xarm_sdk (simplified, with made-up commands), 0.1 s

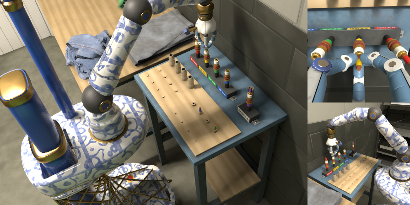R 595 131 144, 0 0 -100, 52 85 0, 5, tips 0 -11 146, 9 5 146, -9 5 146. Base. Camera 1 -877 1101, 19 65 -74, 89 -43 -14
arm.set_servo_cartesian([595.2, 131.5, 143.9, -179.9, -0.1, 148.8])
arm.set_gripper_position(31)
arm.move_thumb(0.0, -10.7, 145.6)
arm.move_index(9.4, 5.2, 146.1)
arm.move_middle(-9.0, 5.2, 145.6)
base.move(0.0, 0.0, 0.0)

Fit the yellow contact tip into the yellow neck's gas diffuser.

arm.set_servo_cartesian([594.8, 131.4, 137.6, -179.9, -0.1, 148.8])
arm.set_gripper_position(0)
arm.move_thumb(0.0, -4.0, 142.2)
arm.move_index(0.0, -0.1, 140.7)
arm.move_middle(0.4, -0.1, 140.4)
